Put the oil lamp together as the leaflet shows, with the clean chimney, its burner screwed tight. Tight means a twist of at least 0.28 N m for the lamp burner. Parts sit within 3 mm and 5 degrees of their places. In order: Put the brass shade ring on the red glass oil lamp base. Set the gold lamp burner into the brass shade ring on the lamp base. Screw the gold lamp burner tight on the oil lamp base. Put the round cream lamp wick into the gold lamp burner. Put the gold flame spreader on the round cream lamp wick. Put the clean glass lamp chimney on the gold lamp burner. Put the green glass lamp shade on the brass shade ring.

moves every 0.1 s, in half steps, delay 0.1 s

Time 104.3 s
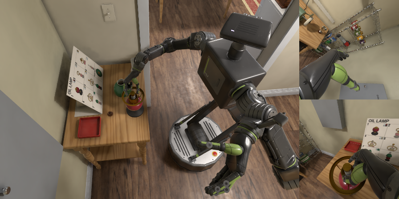C557 R473751423519575437404502473031t515515624i515578625m506543574r490541566l479539559e534738518 L540631282403498478480462590096t515512623i521394624m504394625r487393622l472396602e623679291

R501482503
R499464506
R496458516
R493462530
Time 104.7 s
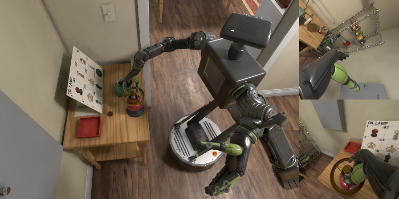C557 R473747424519575437404502473031t515515624i515578625m506543574r490541566l479539559e533737518 L540631282403498478480462590096t515512623i521394624m504394625r487393622l472396602e623680291

R490468553498506499500
R489476578496514498500t500498500i500502500
R492488593496520500500
R495496599495524502500t500495500i500504500
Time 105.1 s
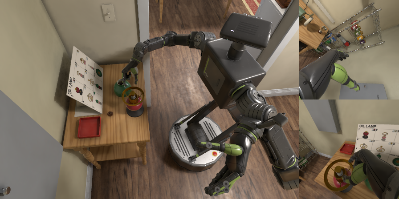C557 R470741437515574435402502480032t515515624i515579625m506543574r490541566l479539559e535731525 L540631282403498478480462590096t515512623i521394624m504394625r487393622l472396602e623680291

R498500598496530500500
R503502594496532500500t500495500i500505500e569480545
R504506590495532502500e574504527
R505506586495532502500t500495500i500505500
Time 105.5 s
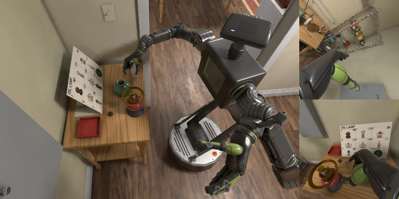C557 R469741459499572430400501503039t515510624i515584625m506543574r490541566l479539559e550724538 L540631282403498478480462590096t515512623i521394624m504394625r487393622l472396602e623680291

R507506585495534502500
R509510586495534502500
R513512588495534502500
R513510588495534502500
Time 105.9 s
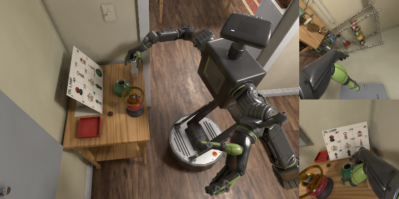C557 R470743478480569430404500528045t515506624i515588625m506543574r490541566l479539559e566730539 L540631282403498478480462590096t515512623i521394624m504394625r487393622l472396602e623680291

R516512594495534502500
R518514595496532503500
R521516590497526501500
R520516583497520501500
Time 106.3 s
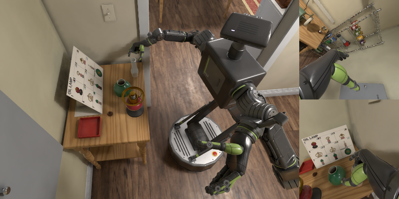C557 R473746501461566435414500552045t515506624i515588625m506543574r490541566l479539559e584738535 L540631282403498478480462590096t515512623i521394624m504394625r487393622l472396602e623680291

R516516565497514501500
R510516541499508502500e527500496
R505512521
hold
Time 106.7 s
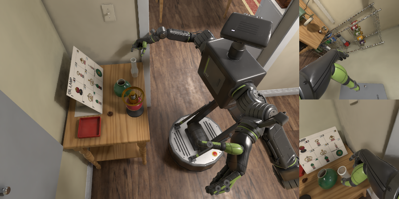C557 R475749511456564438418500558045t515506624i515588625m506543574r490541566l479539559e590738533 L540631282403498478480462590096t515512623i521394624m504394625r487393622l472396602e623680291

hold
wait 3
R499498497
hold
R499500497
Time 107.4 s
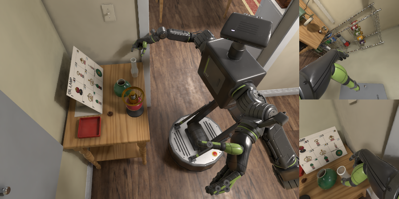C557 R475749511456565438418500558045t515506624i515588625m506543574r490541566l479539559e590738533 L540631282403498478480462590096t515512623i521394624m504394625r487393622l472396602e623680291

hold
hold
R495516493t500501500i500499500
R490536485t500502500i501500500
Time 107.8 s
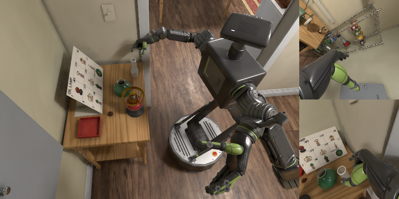C557 R475749510456565438418500558045t515506624i515588625m506543574r490541566l479539559e590738533 L540631282403498478480462590096t515512623i521394624m504394625r487393622l472396602e623680291

R484546483t500507500i500496500m500500499
R484550483t500504500i500496500m500500501
R485550481t500505500i500496500m500500499
R487550482t500501500m500500501
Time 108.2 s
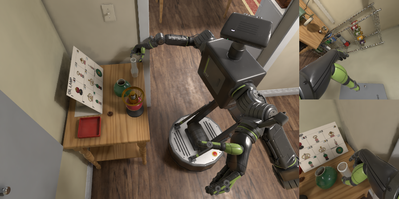C557 R472761506456564438418500558038t515511624i515584625m506543574r490541566l479539559e588744529 L540631282403498478480462590096t515512623i521394624m504394625r487393622l472396602e623680291

R489546483498500499500t500504500i500496500m500500499
R490538485t500499500i500499500m500500501
R493522492
hold
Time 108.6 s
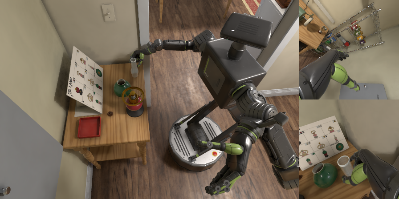C557 R469769503456564437418501557035t515512624i515581625m506543574r490541566l479539559e586747526 L540631282403498478480462590096t515512623i521394624m504394625r487393622l472396602e623680291

hold
Rt500505500i500495500
hold
Ri500495500
Rt500504500i500495500
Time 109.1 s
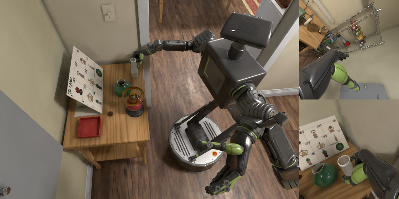C557 R469769502456564437418501558031t515515624i515578625m506543575r490541566l479539559e586747526 L540631282403498478480462590096t515512623i521394624m504394625r487393622l472396602e623680291

Ri500495500
Rt500504500i500495500
Rt500504500i500495500
Rt500504500i500495500
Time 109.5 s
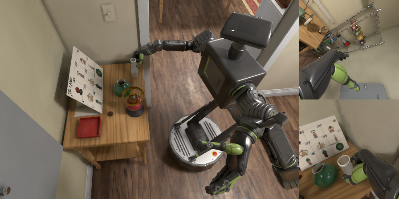C557 R469769502456564437418501558025t515518624i515573626m506543575r490541566l479539559e586747526 L540631282403498478480462590096t515512623i521394624m504394625r487393622l472396602e623680291

Rt500504500i500499500
Rt500503500i500496499m500500499
Rt501508499i501490498m500500497r500500498l500500498
Rt501512497i502484496r500500497
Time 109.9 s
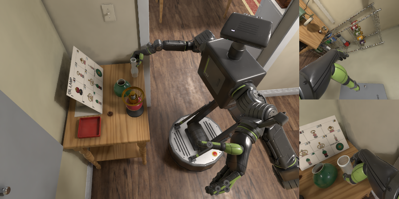C557 R469769502456564437418501558022t515521624i515572626m506543575r490541566l479539559e586747526 L540631282403498478480462590096t515512623i521394624m504394625r487393622l472396602e623680291

Rt501513497m500500497l501500497
Rt501515497i502485496m500500497r500500497
Rm500500497r500500497l501501498
Rm500500497l500500498
